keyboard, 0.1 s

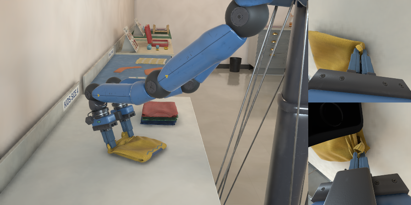R -99 575 1292, 30 94 -18, -80 35 49, 6. L -165 575 1183, 30 94 -18, -80 35 49, 8. Base. Camera 605, 1 31 95, 100 -2 0

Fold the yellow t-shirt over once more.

R> a1 r3 x2 L> a1 r2
